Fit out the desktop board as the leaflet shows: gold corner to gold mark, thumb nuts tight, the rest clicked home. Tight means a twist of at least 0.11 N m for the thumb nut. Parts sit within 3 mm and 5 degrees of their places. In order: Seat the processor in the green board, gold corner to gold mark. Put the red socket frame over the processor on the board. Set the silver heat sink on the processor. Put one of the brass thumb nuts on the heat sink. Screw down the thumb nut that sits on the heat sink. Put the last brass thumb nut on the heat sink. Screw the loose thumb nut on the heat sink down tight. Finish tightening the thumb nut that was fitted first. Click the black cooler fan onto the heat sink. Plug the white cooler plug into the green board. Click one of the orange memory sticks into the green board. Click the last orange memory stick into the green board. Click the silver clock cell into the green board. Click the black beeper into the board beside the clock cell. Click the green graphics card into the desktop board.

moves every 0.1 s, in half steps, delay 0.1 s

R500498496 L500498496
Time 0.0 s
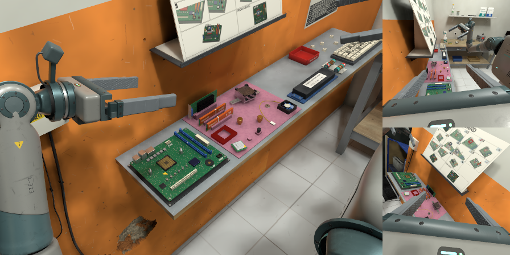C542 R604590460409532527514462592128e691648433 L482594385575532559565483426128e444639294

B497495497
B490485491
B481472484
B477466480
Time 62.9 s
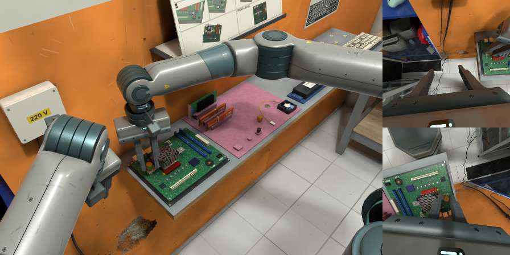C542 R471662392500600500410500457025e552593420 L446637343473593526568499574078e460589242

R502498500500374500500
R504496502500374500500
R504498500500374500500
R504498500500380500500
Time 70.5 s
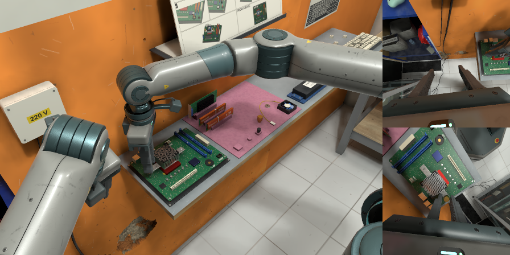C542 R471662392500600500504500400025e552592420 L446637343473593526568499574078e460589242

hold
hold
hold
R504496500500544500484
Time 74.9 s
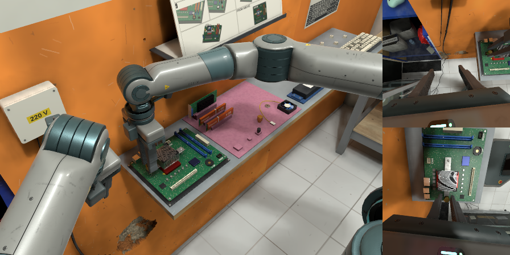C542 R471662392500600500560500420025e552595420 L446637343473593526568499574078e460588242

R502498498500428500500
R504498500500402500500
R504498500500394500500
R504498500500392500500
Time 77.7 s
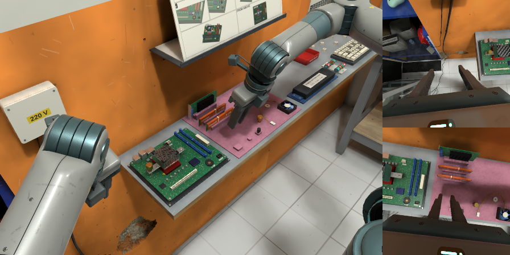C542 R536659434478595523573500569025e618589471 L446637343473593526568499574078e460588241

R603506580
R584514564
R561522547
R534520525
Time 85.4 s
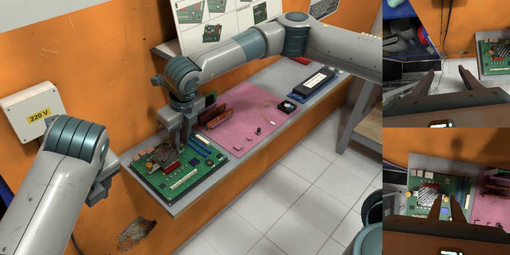C542 R492662411494599514573495568025e570592444 L446637343473593526568499574078e460588242

R504496500501402486500
R504498500503384486500
R504498500505380486500
R502498500503380486500
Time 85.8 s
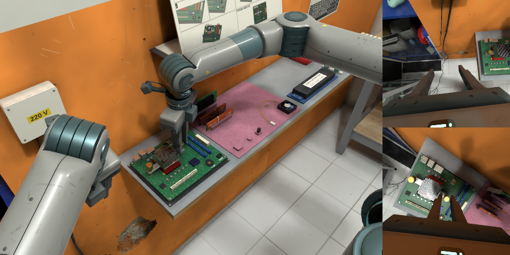C542 R492662411498599512532490594025e570591443 L446637343473593526568499574078e460588242

R502498500503380486500
R502498500503378486500
R504498500503378486500
R504498500503378486500
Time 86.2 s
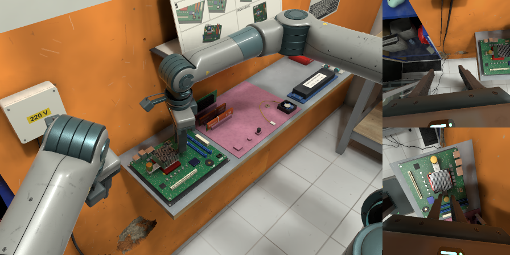C542 R492662411497599512460488591025e570589443 L446637343473593526568499574078e460588242

R502498500503380486500
R502498500503380486500
R502498500503380486500
R504498498503378486500
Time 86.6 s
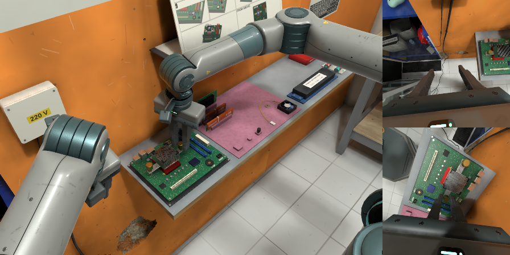C542 R492662411497599512408493539025e570588443 L446637343473593526568499574078e460588242

R504498498503378486500
R504498498505378486500
R502498500505380486500
R502498500505380484500
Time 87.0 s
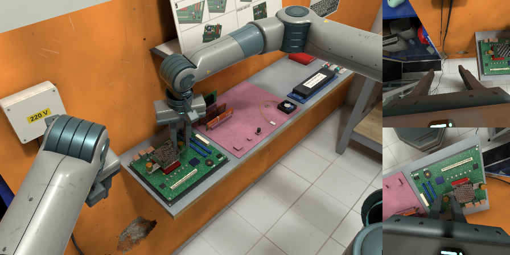C542 R492662411497599512406501466025e570587443 L446637343473593526568499574078e460588242

R502496500503402486500
R502496500501440492500
hold
hold
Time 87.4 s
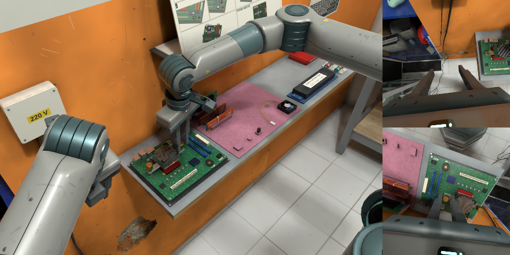C542 R492662411498599512443508419025e569586442 L446637343473593526568499574078e460588242

hold
hold
R504498500500546506484
R504498500499590512500
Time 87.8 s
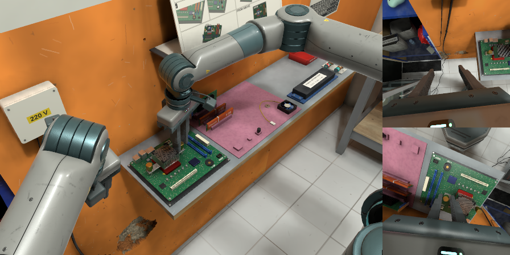C542 R492662411497599511445508417025e570586443 L446637343473593526568499574078e460588242

R504498498497622516500
R502500498497630516500
R502500498495632516500
R502498498495632516500
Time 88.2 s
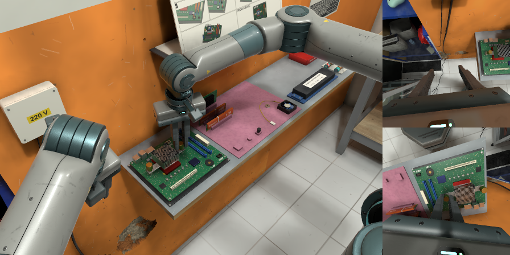C542 R492662411497599512403500475017e570587443 L446637343473593526568499574078e460588242

R502498498497632518500
R502498498497632518500
R502498498497632520500
R502498498497632520500
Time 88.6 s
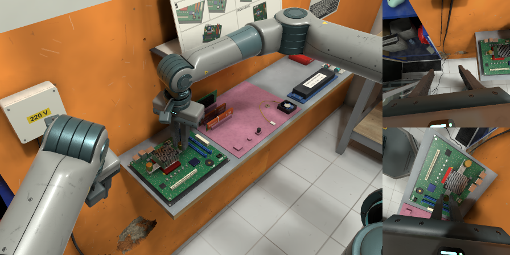C542 R492662411499599512415493553017e569588442 L446637343473593526568499574078e460588242

R502498498499632520500
R502498498501632520500
R500498498501632520500
R502498498501632518500e498504498
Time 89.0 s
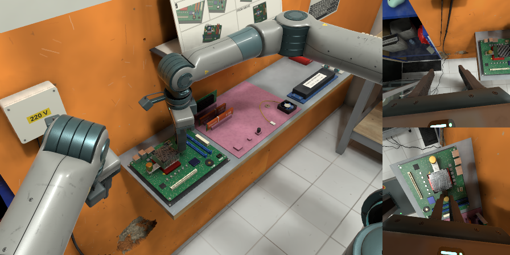C542 R492662411499599511481489598017e569590443 L446637343473593526568499574078e460588242

R502498500501632518500
R502498500499632516500
R502498500499632516500
R502498500499632516500
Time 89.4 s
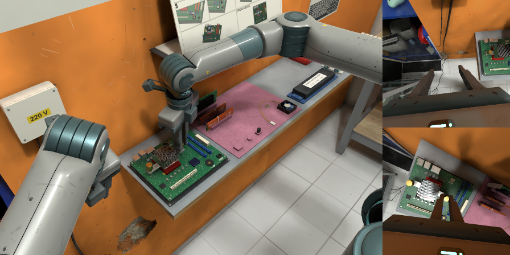C542 R492662411498599511559492581017e570591443 L446637343473593526568499574078e460588242

R502498500499632516500
R502498498497632516500
R502498498497632518500
R502498498497632518500
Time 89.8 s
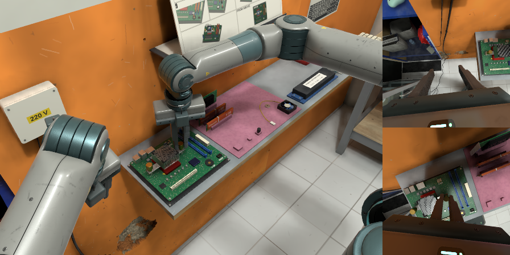C542 R492662411498599512599500513017e569593443 L446637343473593526568499574078e460588242

R502498498497632518500
R502498498497624518500
R502498500499586514500
R502498500499544510500
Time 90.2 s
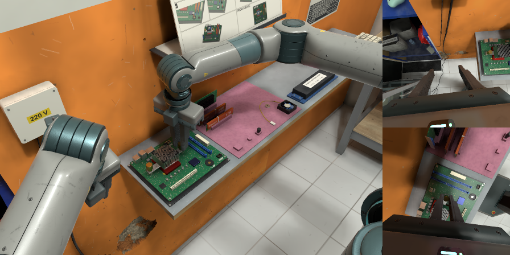C542 R492662411499599512579508439017e569595442 L446637343473593526568499574078e460588242

hold
hold
hold
R502498500502456498510
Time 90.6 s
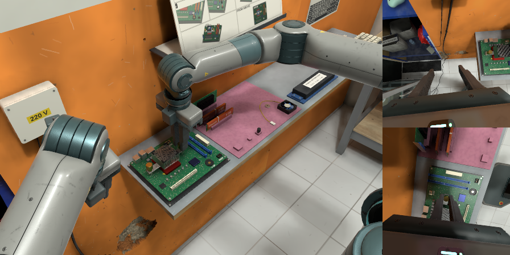C542 R492662411499599511572509431017e569596442 L446637343473593526568499574078e460588242

R502498500504414494508
R502498500505382490500
R502498500505376488500
R502498500503374486500
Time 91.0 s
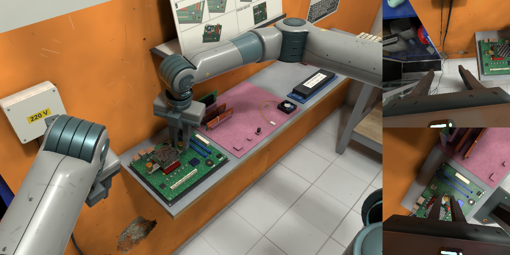C542 R492662411497599512596506474025e570595443 L446637342473593526568499574078e460588242

R502498500503374484500
R504498500503374484500
R504498500503374486500
R504496500503374486500
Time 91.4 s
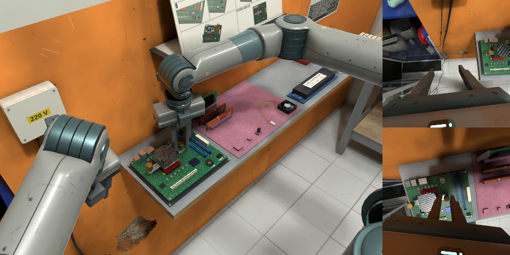C542 R492662411498599512591497541025e570593443 L446637343473593526568499574078e460588242

R502496500503374486500
R502496500503374486500
R502498498503374486500
R504498500505374486500
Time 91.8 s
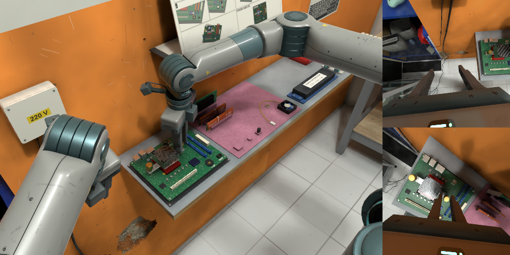C542 R492662411497599512527490596025e570591443 L446637343473593526568499574078e460588242

R504498500505374484500
R502498500503374484500
R502498498503374484500
R502498498503374486500
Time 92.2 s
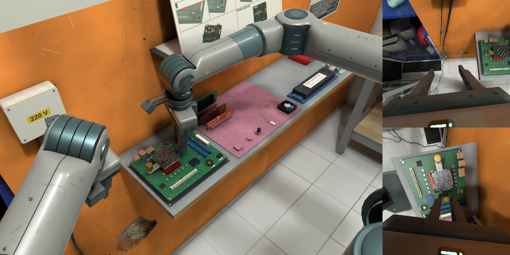C542 R492662411498599512452488587025e570589443 L446637343473593526568499574078e460588242

R502498500503374486500
R504498500503374484500
R504498500503374484500
R502498498503374484500
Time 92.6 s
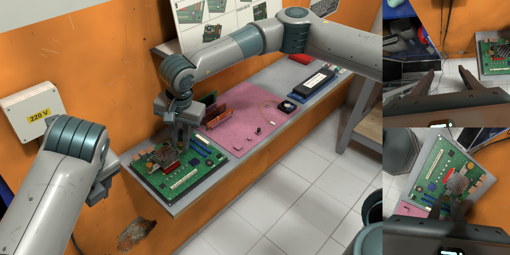C542 R492662411497599512404494528025e570588443 L446637343473593526568499574078e460588242

R502498500503374486500
R502498500503374486500
R504498500503374486500
R504498500503374484500
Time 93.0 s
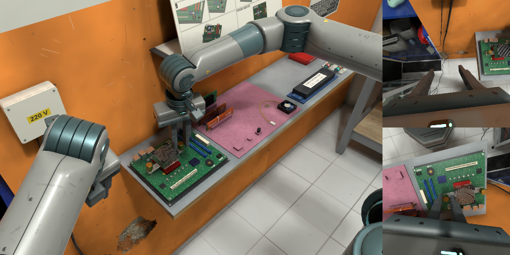C542 R492662411497599512412503453025e570587443 L446637343473593526568499574078e460588242

R504498500505374484500
R502498500505374484500
R502498498503374486500
R502496498503374486500
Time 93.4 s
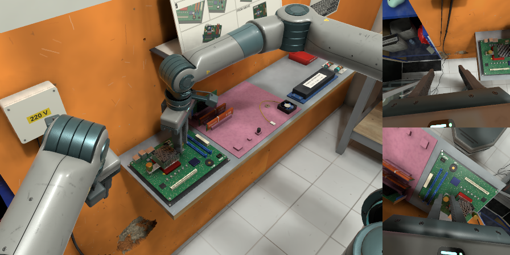C542 R492662411497599512471511405025e569586443 L446637343473593526568499574078e460588242

R504496500503382486500
R504498500503418490500
R502498500502458494500
hold
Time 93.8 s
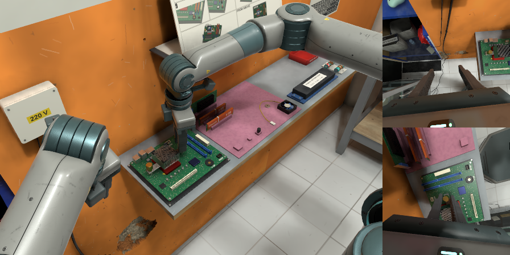C542 R492662411497599512533512406025e570586443 L446637343473593526568499574078e460588242

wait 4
R504498500
hold
hold
R504498500498544506485
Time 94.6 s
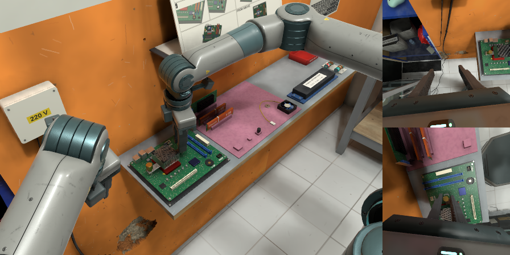C542 R492662411498599512536512407025e569585442 L446637343473593526568499574078e460588242

R504498500497586512500
R504498500497618516500
R504498500499624516500
R504498500499626514500
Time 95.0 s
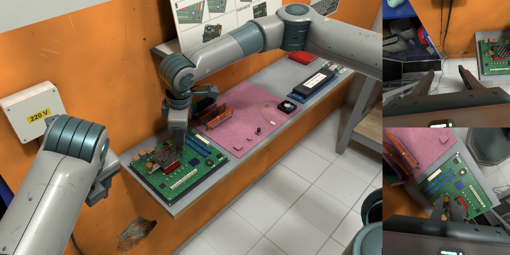C542 R492662411497599511486510402017e570586443 L446637343473593526568499574078e460588242

R504498498499626514500
R504498498497626514500
R504498498497626516500
R504498498497626516500
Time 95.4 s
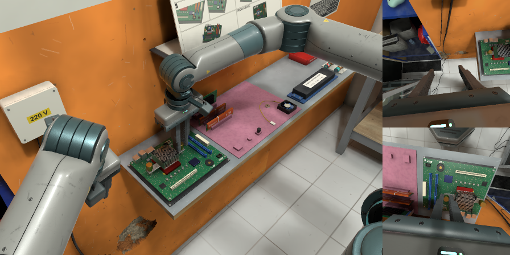C542 R492662411497599512420505440017e570587443 L446637343473593526568499574078e460588242

R504498498497626516500
R504498498497626516500
R504498498495626516500e498500498
R504498498495626518500
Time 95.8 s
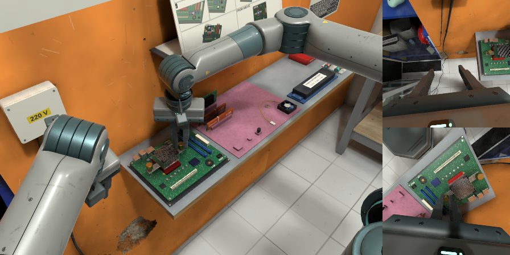C542 R492662411498599513400498503017e569588443 L446637343473593526568499574078e460588242

R502498498497626518500
R502498498499626518500
R502498500499626518500
R502498500499626520500
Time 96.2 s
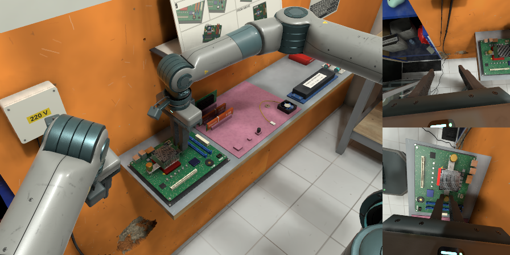C542 R492662411499599511438491578017e569588442 L446637343473593526568499574078e460589242

R502498500501626518500
R502498500501626518500
R504498500501626516500
R504498500501626516500
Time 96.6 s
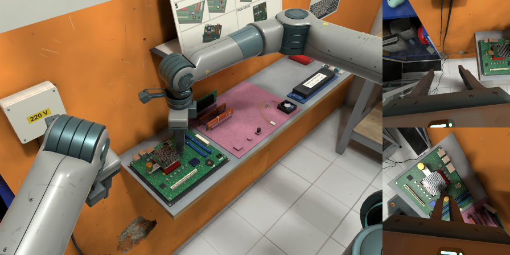C542 R492662411498599511511490599017e570589443 L446637343473593526568499574078e460589242

R504498500499626514500
R504498500499626514500e494516498
R504498500497626514500
R504498500497626516500
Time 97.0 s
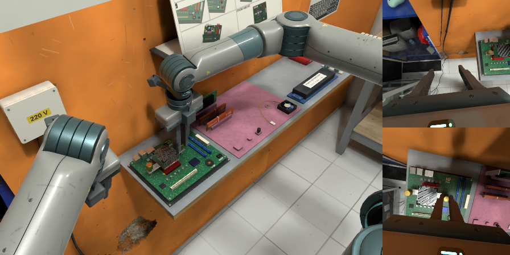C542 R492662411497599512578495563017e570590443 L446637343473593526568499574078e460589242

R504498500497628516500
R504498500497628516500
R504498500497626516500
R504498500497626516500
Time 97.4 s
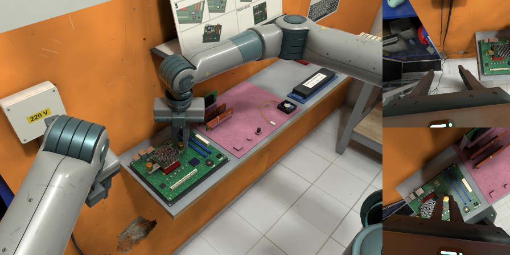C542 R492662411498599512599503490017e570593443 L446637342473593526567499574078e460589242

R504498500497618516500
R502498500499584514500
hold
hold
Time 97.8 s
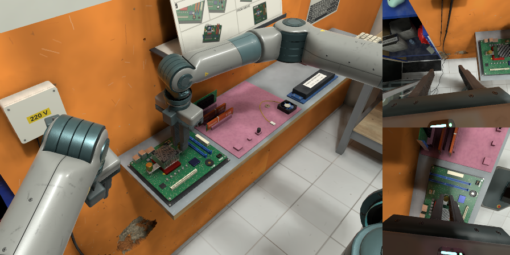C542 R492662411499599511574509433017e570595443 L446637343473593526568499574078e460589242

R504498500
R504498500502500502500
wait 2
R504498500502458498510
R504498500505414492508
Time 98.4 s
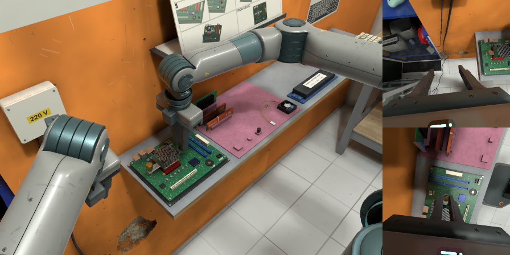C542 R492662411498599511572509431017e570595443 L446637343473593526568499574078e460589242

R502498500505382488500
R502496500505374486500
R500498500503374486500
R502498500503374486500
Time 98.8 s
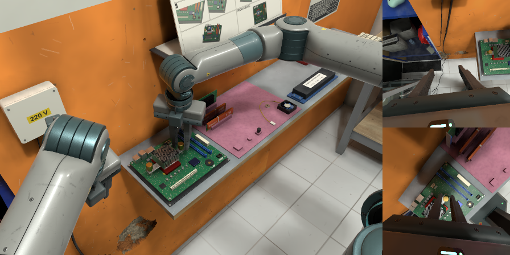C542 R492662411498599512599504484025e570593443 L446637343473593526568499574078e460589242

R504498500503374486500
R504496500503374486500
R502496498503374484500
R502498500503374484500
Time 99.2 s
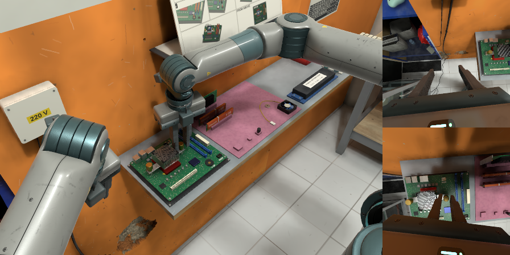C542 R492662411497599512582496558025e570592443 L446637343473593526568499574078e460589242

R502498500503374484500
R504498500503374486500
R504498500503374486500
R504498498503374486500
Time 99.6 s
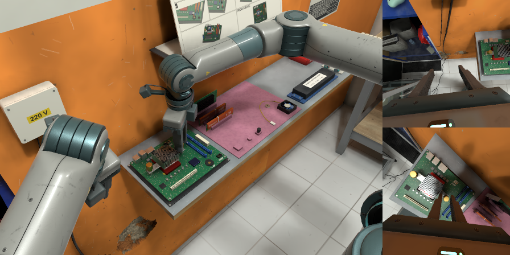C542 R492662411498599512518489598025e570590443 L446637343473593526568499574078e460589242

R502498498503374486500
R502498500503374486500
R502498500503374484500
R502498500505374484500
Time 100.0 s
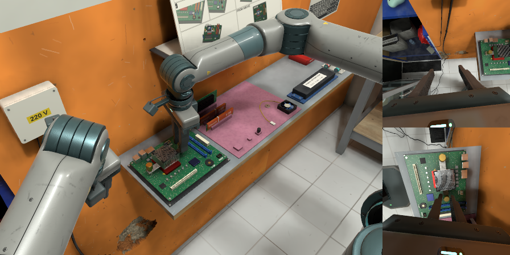C542 R492662411497599512443489582025e570589443 L446637343473593526568499574078e460589242

R502498500503374484500
R504498498503374486500
R504498500503374486500
R504498500503374486500
